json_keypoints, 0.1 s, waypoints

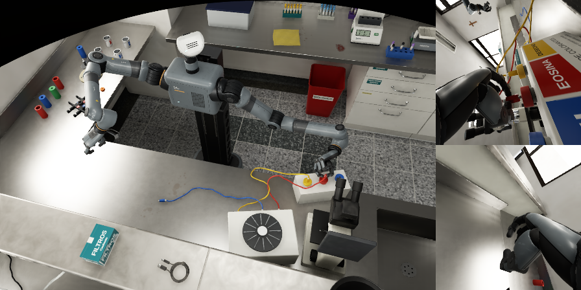R 555 -334 294, -10 -28 -96, 84 -54 7, 15, tips 17 24 108, 26 68 109, 6 44 75, -13 40 67. L 301 764 175, 91 32 -25, -39 88 -28, 2, tips 16 -32 108, 25 -56 109, 6 -45 63, -14 -43 57. Base. Camera 1136 611 1520, -52 -25 -82, -34 94 -7
{"right": {"points": [567.2, -300.6, 408.8, 540.2, -324.5, 293.1, 569.7, -343.4, 295.4], "thumb": [17.2, 24.3, 107.6], "index": [25.9, 68.0, 108.8], "middle": [5.6, 44.0, 74.9], "ring": [-13.1, 40.1, 66.7]}, "left": {"points": [191.3, 725.7, 205.6, 296.5, 774.0, 172.0, 305.2, 754.4, 178.3], "thumb": [15.7, -31.6, 107.6], "index": [24.8, -56.3, 109.3], "middle": [5.6, -44.6, 63.5], "ring": [-13.5, -42.6, 56.6]}, "base": [0.0, 0.0, 0.000]}

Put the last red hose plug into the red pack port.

{"right": {"points": [567.3, -299.9, 408.8, 539.3, -324.4, 293.2, 569.9, -343.5, 295.5], "thumb": [17.1, 24.3, 107.5], "index": [26.2, 67.8, 109.4], "middle": [5.6, 43.9, 74.2], "ring": [-13.5, 40.3, 66.5]}, "left": {"points": [190.6, 726.3, 199.5, 295.7, 772.7, 163.4, 303.5, 755.3, 169.4], "thumb": [20.3, -44.7, 101.6], "index": [23.8, -44.3, 102.3], "middle": [5.6, -44.6, 63.6], "ring": [-13.5, -42.6, 56.5]}}
